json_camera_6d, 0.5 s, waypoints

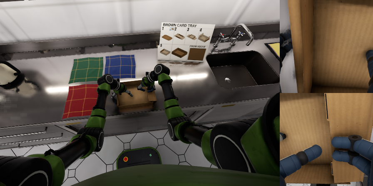R 44 -16 941, -8 49 87, 99 -8 13, 14, tips 0 -15 130, 12 16 130, -12 16 130. L -137 26 966, 0 48 88, 99 -12 6, 126, tips 0 75 146, 12 -74 147, -12 -74 146. Base. Camera 873, 0 -48 -87
{"right": {"position": [0.044, -0.016, 0.941], "rotation": [-0.131, -0.867, 0.480, 0.988, -0.075, 0.133], "gripper": 0.014, "thumb": [0.000, -0.015, 0.130], "index": [0.012, 0.016, 0.130], "middle": [-0.012, 0.016, 0.130]}, "left": {"position": [-0.137, 0.026, 0.966], "rotation": [-0.137, -0.871, 0.471, 0.991, -0.121, 0.064], "gripper": 0.126, "thumb": [0.000, 0.075, 0.146], "index": [0.012, -0.074, 0.147], "middle": [-0.012, -0.074, 0.146]}, "base": [0.000, 0.000, 0.000]}

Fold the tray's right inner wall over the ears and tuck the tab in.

{"right": {"position": [0.037, -0.013, 0.944], "rotation": [-0.131, -0.869, 0.476, 0.990, -0.086, 0.116], "gripper": 0.013, "thumb": [0.000, -0.015, 0.130], "index": [0.012, 0.014, 0.131], "middle": [-0.012, 0.014, 0.131]}, "left": {"position": [-0.137, 0.030, 0.972], "rotation": [-0.141, -0.868, 0.476, 0.990, -0.108, 0.095], "gripper": 0.117, "thumb": [0.000, 0.068, 0.149], "index": [0.012, -0.073, 0.147], "middle": [-0.012, -0.074, 0.147]}, "base": [0.000, 0.000, 0.000]}
